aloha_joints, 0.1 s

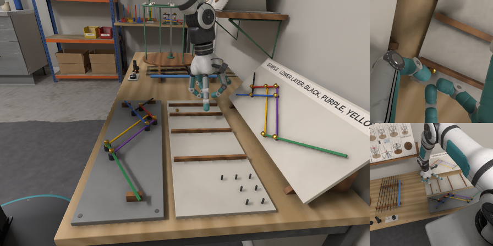R joints -6 68 73 -11 29 -120, 730 43 30, 18 -8 -98, -69 70 -18, 14, tips 0 -15 133, 113 -36 129, 9 12 132, -9 12 132, -112 -37 129. Torso joints 734. Camera 425 -589 320, 29 82 -49, 95 -31 4
[-0.098, 1.187, 1.276, -0.194, 0.512, -2.098, 0.09, 0.000, -0.015, 0.133, 0.113, -0.036, 0.129, 0.009, 0.012, 0.132, -0.009, 0.012, 0.132, -0.112, -0.037, 0.129, 0.734]

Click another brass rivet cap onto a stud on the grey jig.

[-0.101, 1.201, 1.252, -0.192, 0.513, -2.095, 0.09, 0.000, -0.016, 0.133, 0.112, -0.037, 0.130, 0.009, 0.012, 0.132, -0.009, 0.011, 0.132, -0.113, -0.037, 0.129, 0.734]
